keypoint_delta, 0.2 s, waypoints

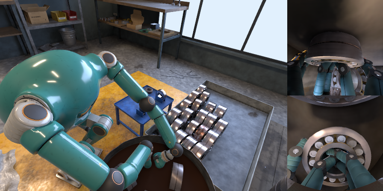R 47 910 463, 1 100 1, -68 0 74, 0, tips 0 17 135, 12 -14 139, -12 -15 138. L 52 893 464, -70 71 -9, 14 1 -99, 123, tips 0 69 146, 12 -70 146, -12 -71 146. Base. Camera 1114, 3 60 80, 100 -5 0

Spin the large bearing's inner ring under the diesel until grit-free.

R500506498491501491507501509t500515485i500485488m500488490 L501493498496498514501499485t500447499i500545503m500545503 B500500500
